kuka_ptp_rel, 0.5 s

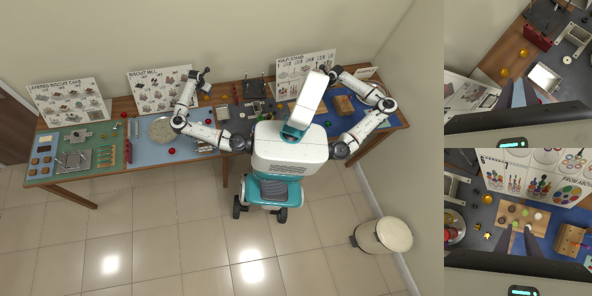R joints 113 47 -108 97 -79 77 24, 528 -230 982, 19 9 -98, 39 -92 -1, 32. L joints 103 80 -97 91 -81 75 -17, 505 456 964, 33 -18 -93, -47 -88 0, 26. Torso joints 332. Base. Camera -494 247 2175, 45 6 -89, 10 -100 -2

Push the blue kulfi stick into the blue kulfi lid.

R: PTP_REL {A1 -1.05, A2 4.34, A3 -4.08, A4 -18.74, A5 -0.84, A6 -1.02, A7 -6.43}
